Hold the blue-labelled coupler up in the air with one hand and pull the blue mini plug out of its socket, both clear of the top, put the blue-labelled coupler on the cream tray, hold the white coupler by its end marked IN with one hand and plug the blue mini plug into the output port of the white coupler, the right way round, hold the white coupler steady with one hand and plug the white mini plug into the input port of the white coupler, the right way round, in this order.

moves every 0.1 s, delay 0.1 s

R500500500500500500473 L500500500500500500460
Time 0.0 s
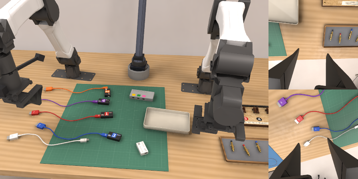C536 R414622401501600501598499481075 L559624374499600501598501481075

R507501498498495499500 L494500505499496501460
R519502496495488497500 L485500513498490502466
R534505491492478495500 L473501524497481503500
R552509487488468493500 L462502537496472504500
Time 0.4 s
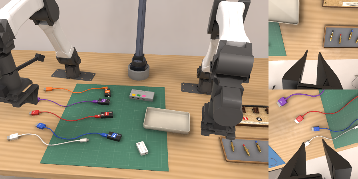C536 R416624401502600501599498485048 L558626376499600502599501485030

R567509482484459491500 L451501544495465505500
R574509478481454489500 L444501548494459507500
R577510475479451488500 L441504549495455508500
R578511474478450488500 L440507549496453509500
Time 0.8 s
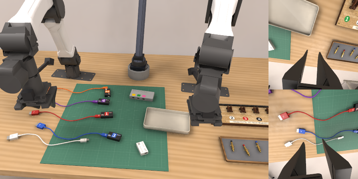C536 R434627398510599494598491520048 L546626389497600499599503510030

R579516474479450487500 L438508549497453509500
R580522474480450487500 L438508549498454510500
R581524474480450487500 L437508549499455510500
R581524474480451487500 L438507549501456511500
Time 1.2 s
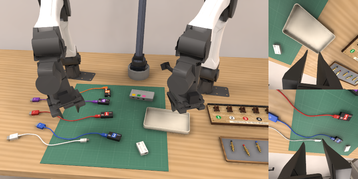C536 R454632394524596486580489559048 L531629405493600496591508541030

R579524475480452487500 L440506548502458511500
R577526477481455488500 L442506546504460511500
R570521478482460488500 L448505540504464511500
R561512477482466489500 L456503532504469510500
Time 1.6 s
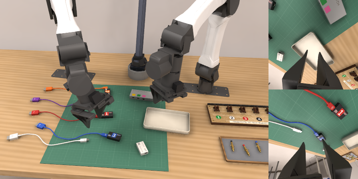C536 R473636388539591484550494586048 L517632419488599496576512564030

R547505479485474491500 L466502522504475508500
R532502483488482493500 L477499512
hold
R513500489
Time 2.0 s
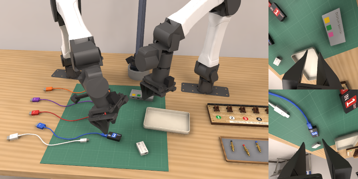C536 R483637385548586483533501594048 L509633424484599496563513577030

hold
R509508496499496498500
R511520502500494499500
R516530505500492499500
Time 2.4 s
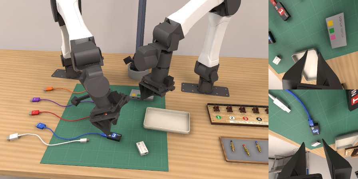C536 R484637384549585481531503595048 L509633424483598496559513579030

R520537506500490500500
R520541507
R516538505501496501500
R512531501501499501500
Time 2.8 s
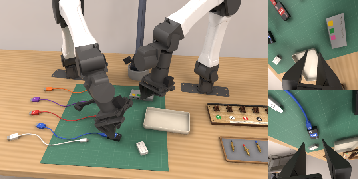C536 R488644385549586485525503597048 L509633424483598496559513579030

R509524498
R507518497
R505515498500501501500
hold
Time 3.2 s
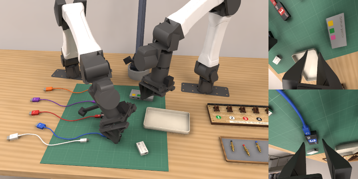C536 R490648385550585484525504597048 L509633424483598496559513579030

R502512501
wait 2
R502511501501500501460
R502511501501500501460
R502511501501500501460
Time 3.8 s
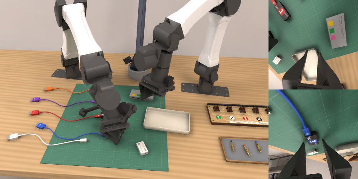C536 R490648385550585484525503597035 L509633424483598496559513579030

R501511498499500502476
R501506498
R501488497498501501500
R497470496498504501500
R482460497502516503500
R464453500507530505500 L495499501498501502500
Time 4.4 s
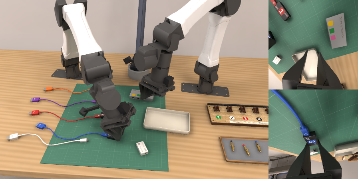C536 R490647385549586485525502597024 L509633424483598496559513579030

R446456507512547508500 L483498497491505503500
R431465515516561510500 L469498493483509504500
R421475520518572511500 L456501492474514505500
R418483524519578512500 L444504491466516507500
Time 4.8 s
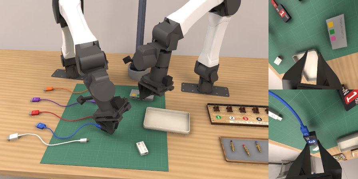C536 R479638386540589478553497584024 L506633425482598492562518576030

R419489528518581511500 L431503488459516511500
R419491530516583511500 L422499484455513515500
R421490529512584511500 L416495482453509520500
R422487528508585511500 L414492480453504523500
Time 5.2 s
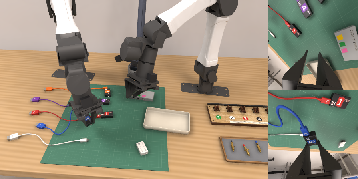C536 R459636390516595474594494535024 L491633425472591468571542557030

R423485527504585511500 L410484478455498528500
R424485527501585512500 L407475478457493532500
R424485528498584513500 L407471479460488536500
R425485528496583514500 L409470481463484537500
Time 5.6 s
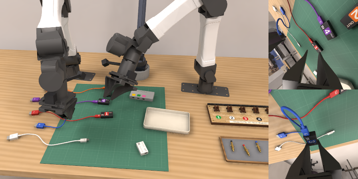C536 R440633395490597477594501467024 L469633423455568442562570534030

R427486528493580515500 L411469483467480538500
R431486526492574516500 L413465484470477540500
R440488523491564516500 L418463486474475541500
R451490520492552514500 L428465487479474539500
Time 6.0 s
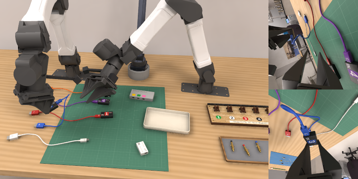C536 R422630400468594487555507417024 L447633420450538422540590518030

R466493516494538511500 L443471489484475534500
R478495512 L459477491489478527500
L476483492492483520500
hold
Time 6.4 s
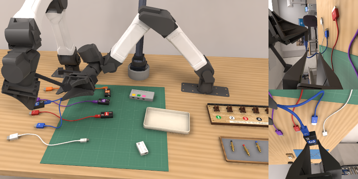C536 R413628403457590495523506403024 L430627419458513410510599509030

hold
hold
L499497487500495507500
L497497477501494510500
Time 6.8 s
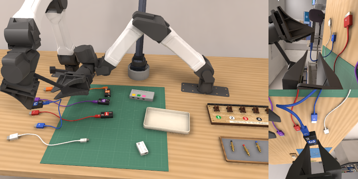C536 R412628403456590496519505402024 L428624417464507407502600507030

L493497469502495512500
L490499465502495512500
L491504464501496507500
L491510470501498501500
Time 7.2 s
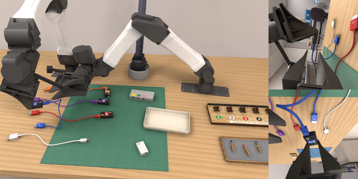C536 R412628403456590496519505402024 L427623411467505406495600507030

L491511479
L492510486
R496496506500501502500 L492509490
hold
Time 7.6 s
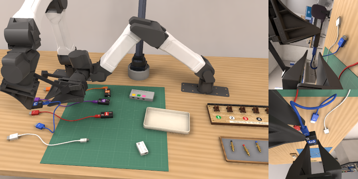C536 R412628403456590496518505402024 L426623405469505405493599507030

L495509495500501497500
hold
hold
L497510496500500497470
hold
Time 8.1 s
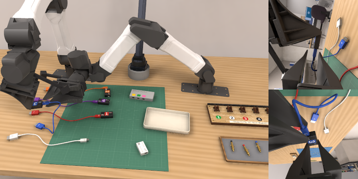C536 R412628403455589496518505402024 L426623404468505405493599508030

hold
R497497506
R495497505500501502500 L498508495
R484494502498503507500 L505511491500496497500
R472490498496504513500 L513512485499491496500
R460482493493506518500 L520505481498487496500
R449474488491508523500 L527498477498483496500
R440469487490508527500 L536501475497480494500
R432464486490509530500 L544506473497477491500
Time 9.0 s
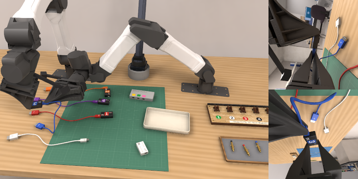C536 R411628403454589496518505402024 L426624404469506405495600508007

R427461486490509533500 L549507472496476491500
R422457486489510535500 L553507470496474490500
R418454486489511537500 L557507469496472489500
R442461490492508526500 L544501477497479492500
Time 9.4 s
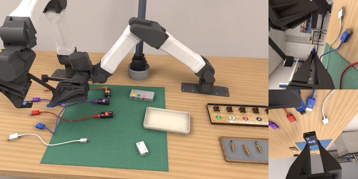C536 R397623401438578496510503401024 L435627399483506402500600506007

R480485490497501508500 L522485498498492500500
R507506489500495492500 L505474516499503508500
R522518490502492482500 L497468526500512513500
R529526493504490475500 L492465531501517517500
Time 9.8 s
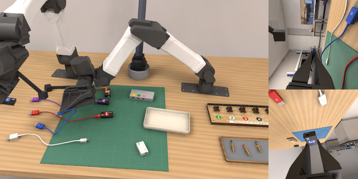C536 R393620400433574495509502400024 L440628398490505401503600505007

R528528494505490473500 L491466532502520518500
R523525496505491475500 L493471528502519517500
R516518497 L496477520
R511512497502495486500 L497481513
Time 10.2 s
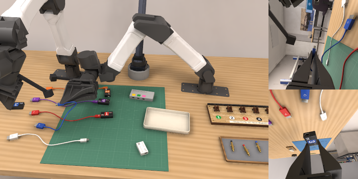C536 R399627400449586495517504401024 L439623405475505403494600506007

hold
hold
hold
hold
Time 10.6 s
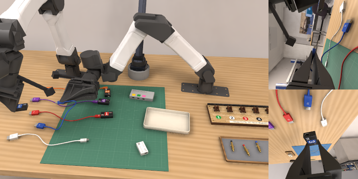C536 R401628400455589494519503402024 L438623406472504404492599507007

R516500497501489497500 L511493507499504492500
R532499497501478496500 L525502509497506479500
R552500498504464494500 L542504514495510463500
R569501499506451492500 L556504518493514450500
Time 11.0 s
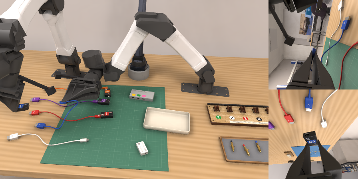C536 R405628399457590492529505404024 L442624407470507405502600506007

R582501502508440490500 L566503521491519442500
R587502503508434490500 L573502524490522436500
R589505501509430490500 L576506525490526433500
R590509500509427490500 L579514526489528429500
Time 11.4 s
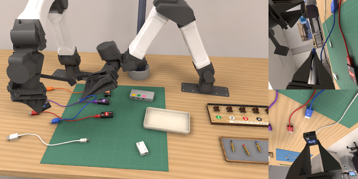C536 R426629399471594481571508430024 L460622412462516409545589497007

R591510500509425490500 L582521527489530426500
R591511502508425491500 L585526527489532425500
R590512502507424492500 L589528528490534424500
R591509501505424491500 L593529528490536424500
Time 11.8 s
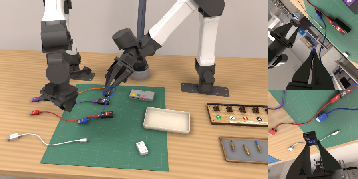C536 R450632401491597478599506485024 L478622418455530416581554476007

R592505500502424490500 L593528529491538427500
R592504500501425490500 L591528528492538430500
R590505505501426489500 L583526525494536437500
R588507509502427490500 L572524521496531446500
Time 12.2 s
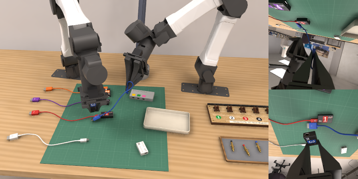C536 R473633403511598482589498546024 L497625424453548426586507450007

R587508511501428489500 L555520515497524459500
R587507511500430488500
R587507511499431487500
R587507511497433486500
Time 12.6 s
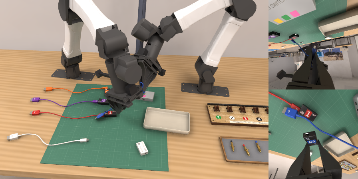C536 R496635405527596493548493587024 L508628427457560432575481436007

R587507511496434485500
R587508513496435483500 L508505504
R586509513495437482500
R583512514495441482500
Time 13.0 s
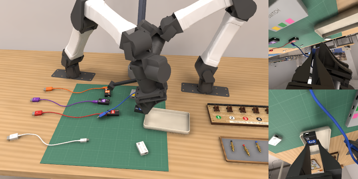C536 R519636406540592506496495600024 L509629427458561433573478435007

R568525513496450484500
R551538513497461488500
R531543512499473492500
R516541508
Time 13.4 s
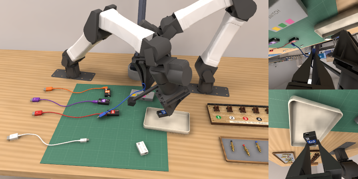C536 R535642409546587519459502591024 L509629427458561433572478435007

R511533503
R507527502
hold
hold
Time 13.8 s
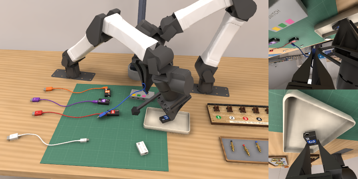C536 R537646410547586521453504588024 L510629427458561433572478435007

hold
hold
R501519502501498500510
hold
hold
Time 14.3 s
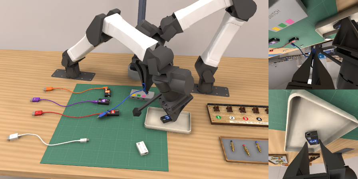C536 R538646409549585521453506588034 L510629427458561433572478435007

hold
R498511504
R498496504
R492477497501506504514
R481456485499520506500
R471450472498537508500
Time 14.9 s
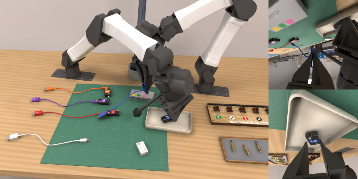C536 R537645409548585522453504588046 L510629427458561433572478435007

R461461462497554509500
R450473456498568509500
R445482451498578507500
R445491450498583503500
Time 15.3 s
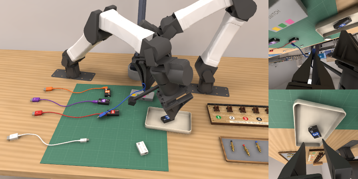C536 R529636402546589504486503599048 L510629427458561433572478435007

R449497450496586498500
R453497452494585494500
R456493453491583489500
R462488456489575487500
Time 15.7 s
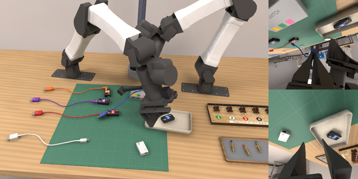C536 R514639392534591477550503586048 L510629427458561433572478435007

R469485459488565485500
R478484466488551486500
hold
R494487483
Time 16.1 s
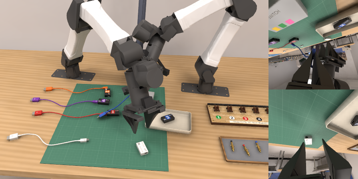C536 R505639384522587455588502548048 L510629427459561433572478435007

hold
hold
R500501488497505498500
R501513483498504500500
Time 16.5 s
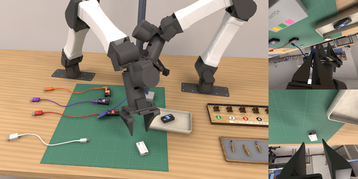C536 R505638381520584450593500537048 L510629427459561433572478435007

R502522479
R502529475499504501500
R502531476
R502526480
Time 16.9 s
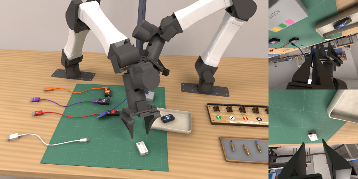C536 R506642378519584450593500536048 L510629427459561433572478435007

R504517484499500499500
R507509486498498498500
R508504487498497497500
hold
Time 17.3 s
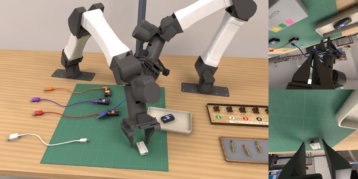C536 R506647377517585451594501535048 L510629427459561433572478435007

hold
R504504492
hold
hold
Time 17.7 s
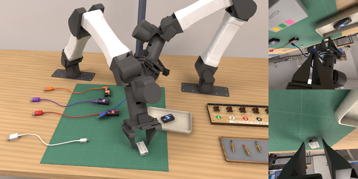C536 R506647376519585451593500537048 L510629427459561433572478435007

R503503492499499499460
R503503492499499499460
R503503492499499499460
R503503493499499499475
R502500493
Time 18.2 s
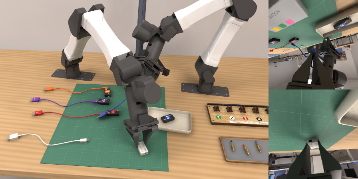C536 R507647376520585451593500537024 L510629427459561433572478435007

R502482494498499498500
R499463497497498497500
R489457509502493498500
R476457524507487500500 L503502502502501500500
R463457537511479499500 L492493497506495510500
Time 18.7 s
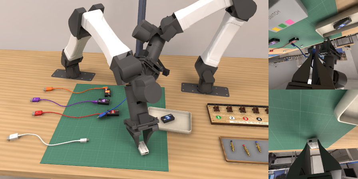C536 R506645376520585452592500539024 L510629427459561433572478435007

R453461547514472497500 L480486490512487523500
R446473557517467495500 L474487483521478534500
R444485565519464493500 L469491477529470544500
R446490568518464490500 L462495474535466552500
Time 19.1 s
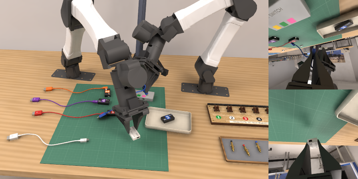C536 R495634384530588463584494554024 L509629424459562433580489441007

R449489569516465486500 L457498474539464558500
R452484567512467481500 L453498474542466563500
R455480564508470476500 L452499475544469565500
R458479560504475473500 L449495473545473568500
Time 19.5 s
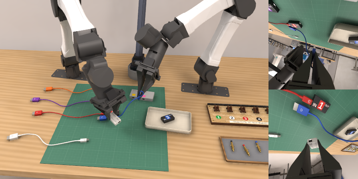C536 R479633399543589485568479571024 L501628415453560436588540473007

R462480557501480472500 L446488473545476570500
R470483550499484474500 L442480475542481570500
R479485542498488477500 L439473479538486566500
R489487530 L439466488527492556500
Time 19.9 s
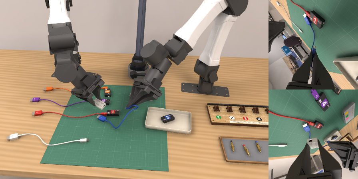C536 R466630412561579495552465578024 L492632406439554443558580514007

L442459497517495544500
R502493512 L454460501
R503495508499496494500 L467464502503499522500
hold
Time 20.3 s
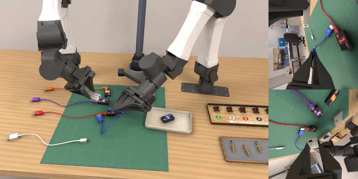C536 R464628417569573497544462581024 L479628405426542447528590533007

L485477497499499510500
hold
hold
L499490506500504505500
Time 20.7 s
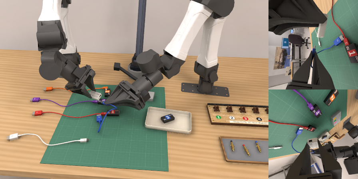C536 R465627417570571497542462582024 L476623405423535447520592533007

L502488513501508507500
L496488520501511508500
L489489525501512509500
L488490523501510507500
